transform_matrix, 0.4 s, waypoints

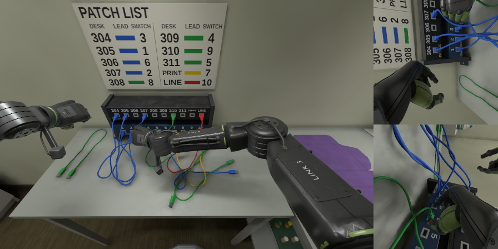R 547 185 889, 82 0 -57, -1 100 0, 18, tips 15 23 124, 15 70 125, 6 43 74, -10 40 66, -22 40 59. L 496 407 1011, 44 55 -71, -78 63 0, 16, tips 15 -25 124, 15 -68 125, 6 -44 74, -10 -40 66, -22 -39 59. Base. Head 0 42. Camera 107 3 1352, 75 0 -67, 0 -100 0
right matrix: -0.568 -0.006 0.823 0.547 -0.003 1.000 0.005 0.185 -0.823 0.000 -0.569 0.889; gripper: 0.018; thumb: 0.015 0.023 0.124; index: 0.015 0.070 0.125; middle: 0.006 0.043 0.074; ring: -0.010 0.040 0.066; little: -0.022 0.040 0.059
left matrix: -0.443 -0.780 0.441 0.496 -0.556 0.625 0.548 0.407 -0.703 -0.003 -0.711 1.011; gripper: 0.016; thumb: 0.015 -0.025 0.124; index: 0.015 -0.068 0.125; middle: 0.006 -0.044 0.074; ring: -0.010 -0.040 0.066; little: -0.022 -0.039 0.059
base: 0.000 0.000 0.000
head: 0.000 0.726

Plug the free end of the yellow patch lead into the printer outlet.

right matrix: -0.575 -0.012 0.818 0.518 -0.002 1.000 0.014 0.127 -0.818 0.006 -0.575 0.925; gripper: 0.015; thumb: 0.015 0.026 0.124; index: 0.015 0.068 0.125; little: -0.022 0.040 0.060
left matrix: -0.443 -0.781 0.441 0.495 -0.556 0.625 0.548 0.407 -0.703 -0.003 -0.711 1.011; middle: 0.006 -0.044 0.073; little: -0.021 -0.039 0.059
